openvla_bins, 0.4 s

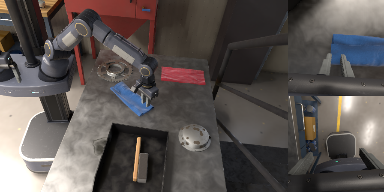R -577 -69 970, -5 71 70, -100 0 -7, 110. L 9 33 1164, -5 71 70, -66 -55 51, 21. Camera 903, 4 -71 -70

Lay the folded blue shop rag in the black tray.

128 128 128 128 128 128 255 125 151 150 128 128 128 88
